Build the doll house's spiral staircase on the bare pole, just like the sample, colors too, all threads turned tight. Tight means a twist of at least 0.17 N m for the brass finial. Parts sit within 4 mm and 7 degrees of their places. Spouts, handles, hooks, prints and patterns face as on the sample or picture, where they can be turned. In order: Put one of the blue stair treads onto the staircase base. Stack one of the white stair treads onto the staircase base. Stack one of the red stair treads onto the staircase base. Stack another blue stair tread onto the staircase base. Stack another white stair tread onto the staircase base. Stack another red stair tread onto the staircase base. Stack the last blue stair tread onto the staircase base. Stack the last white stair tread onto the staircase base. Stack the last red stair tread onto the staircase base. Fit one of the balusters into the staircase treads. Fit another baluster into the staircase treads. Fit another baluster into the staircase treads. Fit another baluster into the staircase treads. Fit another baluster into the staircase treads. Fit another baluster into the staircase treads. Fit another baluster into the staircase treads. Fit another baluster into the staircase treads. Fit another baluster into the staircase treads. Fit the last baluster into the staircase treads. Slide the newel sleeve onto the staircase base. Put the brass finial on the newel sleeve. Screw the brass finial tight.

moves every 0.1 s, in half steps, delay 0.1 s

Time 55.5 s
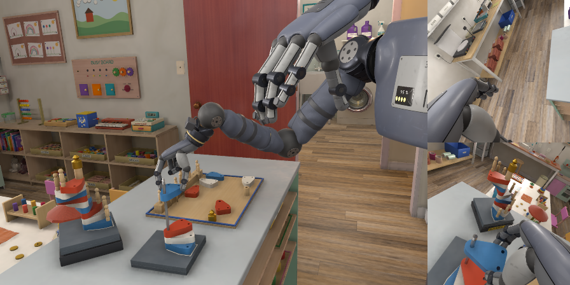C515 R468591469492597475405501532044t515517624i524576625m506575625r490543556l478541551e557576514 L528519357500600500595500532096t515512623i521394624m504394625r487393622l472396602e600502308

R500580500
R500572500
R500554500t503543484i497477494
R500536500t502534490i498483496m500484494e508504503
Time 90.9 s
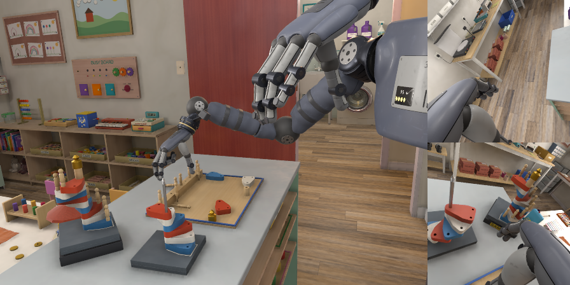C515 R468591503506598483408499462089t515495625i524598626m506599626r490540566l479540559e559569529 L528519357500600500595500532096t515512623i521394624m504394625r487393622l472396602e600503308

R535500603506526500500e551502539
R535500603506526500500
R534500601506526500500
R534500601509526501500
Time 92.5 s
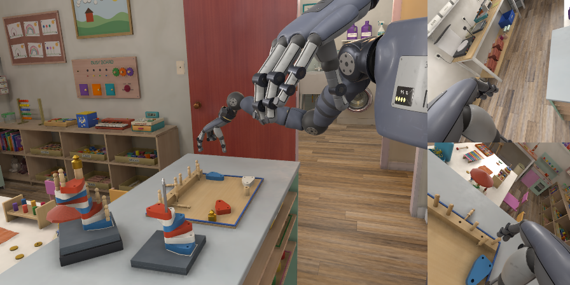C515 R496600587500600499407500537089t515495625i524598626m506599626r490540566l479540559e589567548 L528519357500600500595500532096t515512623i521394624m504394625r487393622l472396602e600503308

R503582512
R501572502
R499552498
R500530500
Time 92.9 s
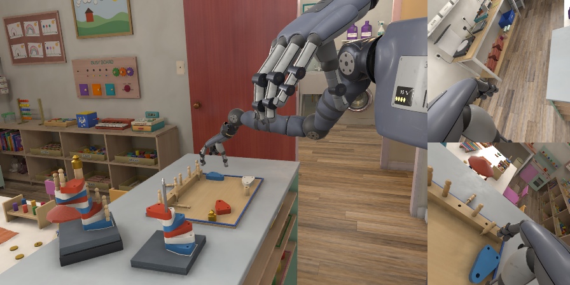C515 R496618590501600500408501539089t515495625i524598626m506599626r490540566l479540559e589571544 L528519357500600500595500532096t515512623i521394624m504394625r487393622l472396602e600503308

R500514500
hold
hold
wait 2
R499514498
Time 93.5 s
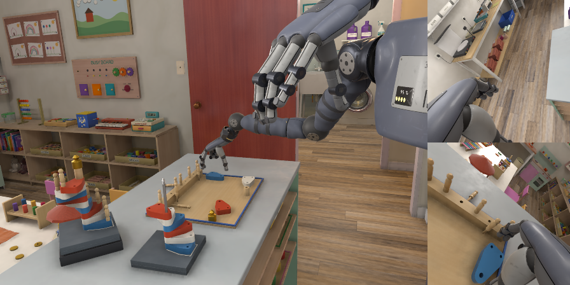C515 R496620590500600500408500539089t515495625i524598626m506599626r490540566l479540559e589572543 L528519357500600500595500532096t515512623i521394624m504394625r487393622l472396602e600503308

R499528498
R499534498
R500532500t500504500i500496500m500497500
R500526500t500511500i500489500m500489500
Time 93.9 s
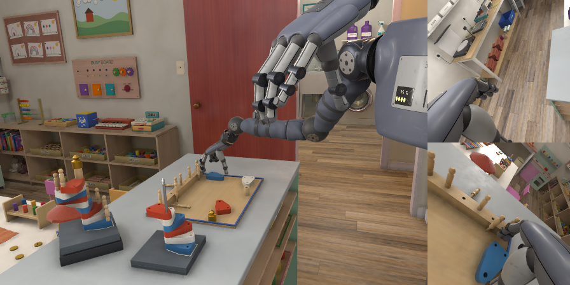C515 R496624589501600500408500539089t515495625i524598626m506599626r490540566l479540559e588572542 L528519357500600500595500532096t515512623i521394624m504394625r487393622l472396602e600503308

R500518500t500511500i500489500
R500508500t500507500i500496500m500494500
R502506499t500505501i500501500m500501499r500500499
Rt501512502i500497501m500498500r500500497l500500498
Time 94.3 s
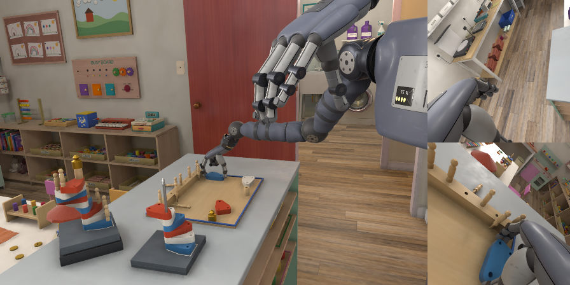C515 R496628589500600500408500539076t515500624i524591625m506592626r490540566l479540559e587573542 L528519357500600500595500532096t515512623i521394624m504394625r487393622l472396602e600503308

Rt501517501i499493501m500495500
R500502500m500494500r500500497l501500497
R500494500t501517500i499491500m500492499r500500497
R499484498500502500500t501516500l501501498
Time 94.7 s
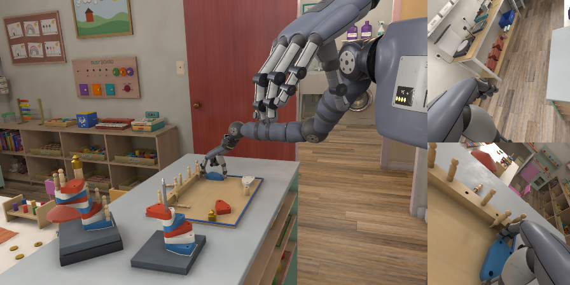C515 R496628589500600500408500539075t515502625i524592626m506593625r490540563l479540557e587573541 L528519357500600500595500532096t515512623i521394624m504394625r487393622l472396602e600503308

R502474488501506502500r500500497l500500498
R504470474500510500500l500500498
R508480451500516500500r500501497l500500498
R509492435500522500500
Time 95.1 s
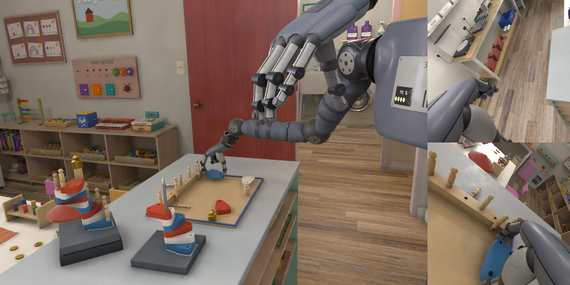C515 R497623586500600500410500544075t515502625i524591625m506592625r490540560l479540554e591576539 L528519357500600500595500532096t515512623i521394624m504394625r487393622l472396602e600503308

R511512428500526500500t501517500m501493500r500501498l500501498
R509522433500524500500
R506524448498518501500
R504520468498510501500t501512501i499494501m500495500r500501499
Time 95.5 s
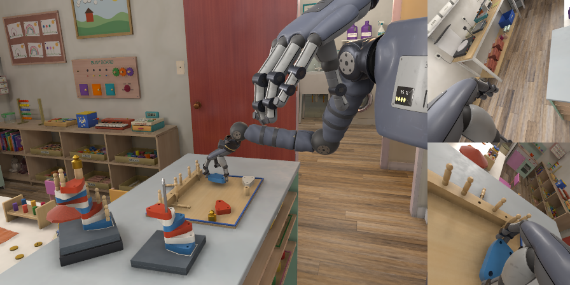C515 R499626571500600500419499559075t515502625i524592625m506592625r490541557l478541552e594583529 L528519357500600500595500532096t515512623i521394624m504394625r487393622l472396602e600503308

R503514486499504498500t500504500i500498500m500498500r500501500
R501510497t500499500i500501500m500501500r500500501
Rt500498500i500502500m500502500r500499501
R500502500500500500500t500497500i500503500m500503500
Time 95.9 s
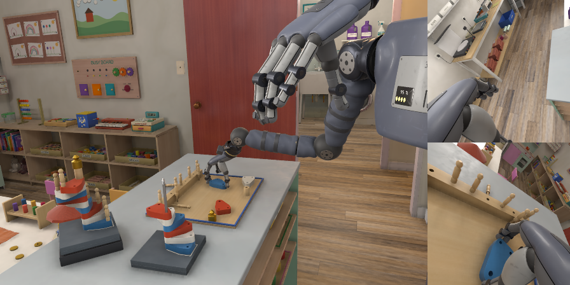C515 R499628568500600500421500562078t515500625i524593625m506593625r491541557l478541552e594584527 L528519357500600500595500532096t515512623i521394624m504394625r487393622l472396602e600503308

Rt500497500i500504500m500504500
Ri500504500m500504500r500500501l500500502
R500498500t500498500r500500502
R501488502500496500500r499501505l500498505
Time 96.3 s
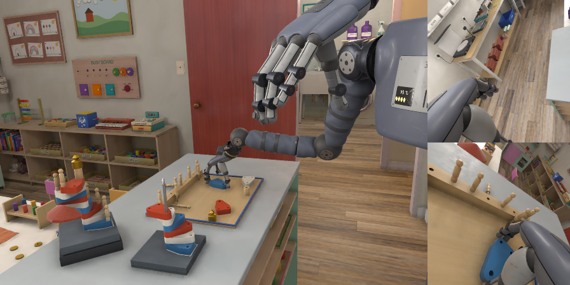C515 R499629568500600500421500562086t515497625i524598625m506598625r491540558l478541553e594584527 L528519357500600500595500532096t515512623i521394624m504394625r487393622l472396602e600503308

R501476502500490500500t500499500r499500504l500499503
R500464504500480500500t500499500r500500504l500500503
R500460504500472500500t500503500i500496500m500496500r500499504l501500504
R498470505500466500500t500511500i500488500m500488500l501499503
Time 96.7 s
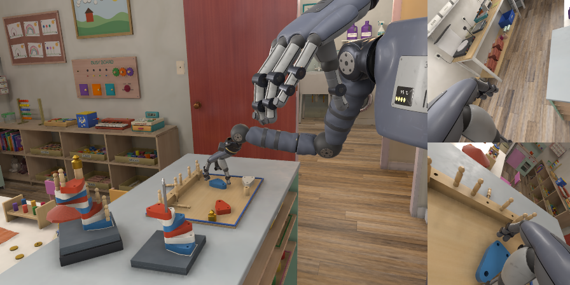C515 R499624569500600500417500556088t515496625i524598625m506598625r490541563l478540556e595583530 L528519357500600500595500532096t515512623i521394624m504394625r487393622l472396602e600503308

R498488505500462500500m500488500r500500502
R498498505500462500500t500504500i500501500m501500500
R498500505498462501500t500510500i499495500m500495499r500500499l500500499
R498500505498462501500t500501500i500497500m500497500r500501500l500501500
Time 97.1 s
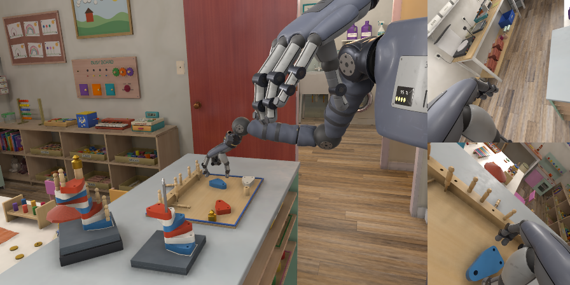C515 R499620570500600501404500528070t515505625i524590626m506590625r490540566l479539559e597576540 L528519357500600500595500532096t515512623i521394624m504394625r487393622l472396602e600503308

R498498505500460500500t500502500i500497500r500500501l500500501
R498500505500460500500t500504499i500499500m500497500r500500501l500500501
R498500505500462500500t501518498i499493500m500492499r500500497l500500498
R499500507500462500500t500502500i500498500m500498500r500500499l500500499
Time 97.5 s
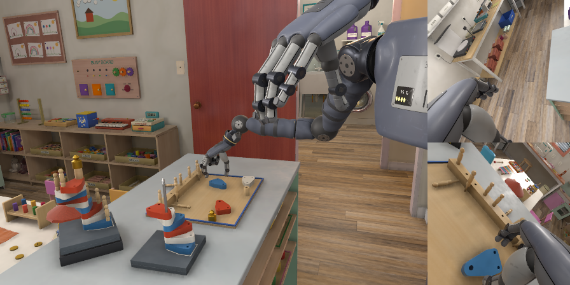C515 R498620571500600500400500503061t515510625i524586626m506585625r490540567l479539560e596572544 L528519357500600500595500532096t515512623i521394624m504394625r487393622l472396602e600503308

R499500507500462500500t500494500i500501499m500503500
R498500505500462500500i501504500r500500502l500500501
R498500505500462500500i500502500r500500501
R498498505500460500500
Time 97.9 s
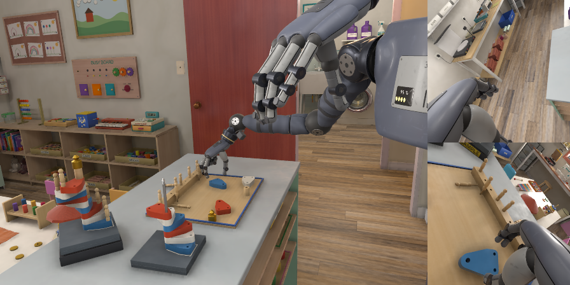C515 R498620572500600500403500475059t515511624i524585625m506584625r490540566l478539559e592567548 L528519357500600500595500532096t515512623i521394624m504394625r487393622l472396602e600503308

R498498505500460500500
R498500505500464500500
R498500505500468500500
R500500504500476500500
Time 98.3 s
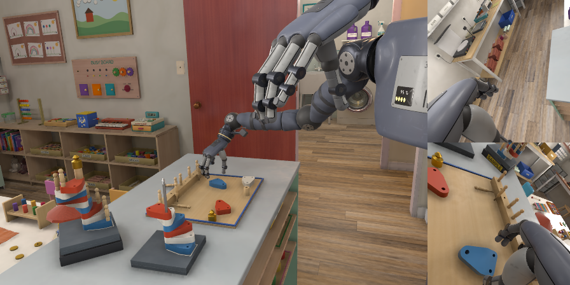C515 R497620573500600500416500446061t515509624i523585626m506585625r490540566l478539559e582562550 L528519357500600500595500532096t515512623i521394624m504394625r487393622l472396602e600503308

R499500503500486500500
R500498500500494500500
hold
R500500500
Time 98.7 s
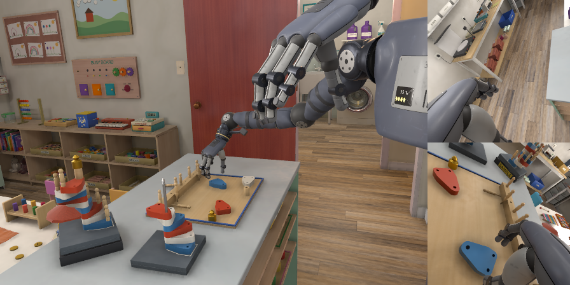C515 R497620574500600500421500438061t515509624i523585626m506585625r490540566l478539559e579561551 L528519357500600500595500532096t515512623i521394624m504394625r487393622l472396602e600503308

hold
R500500500
R500502500
R502516499500502500500
R501530497500504500500
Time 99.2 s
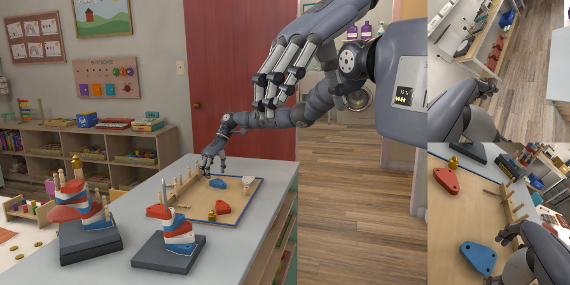C515 R497621574500600500421500438061t515509624i523585626m506585625r490540566l478539559e579561550 L528519357500600500595500532096t515512623i521394624m504394625r487393622l472396602e600503308

R501534497
R500530500t500505500i500496500m500496500
R500524500t500513500i500489500m500488500
R500518500i500489500
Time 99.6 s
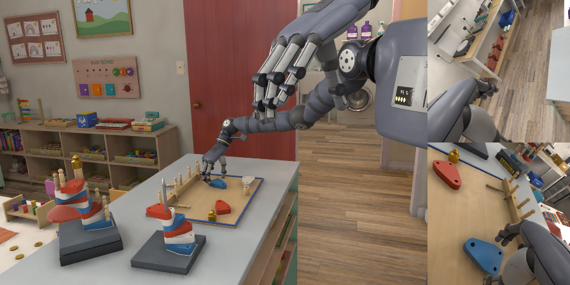C515 R497627574500600500420500440060t515510624i523585626m506585625r490540566l478539559e578562549 L528519357500600500595500532096t515512623i521394624m504394625r487393622l472396602e600503308

R500510500t500511500i500488500m500488500
Rt500507499i500497499m500498499
Rt502524495i499490498m500491497r500500497l501500498
Rt504540487i498483496m499484494
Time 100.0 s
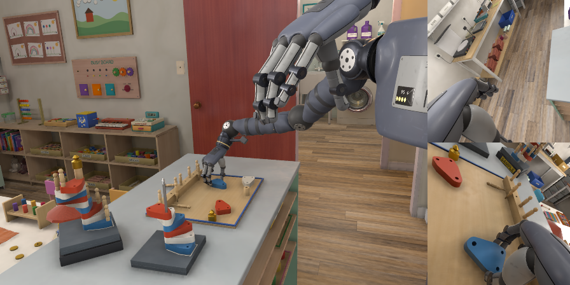C515 R497628573500600500420500440046t515515625i524577626m506576626r490540566l478539559e577563548 L528519356500600500595500532096t515512623i521394624m504394625r487393622l472396602e600503308

R502504499t504543484i498479495m499481493r500500497l501501497
R502492499t504544484i498477494m499479493r500500497
R500478496t504543484i498476494r500500497l501500498
R492450482500498500500m500478493r500500497l500500498
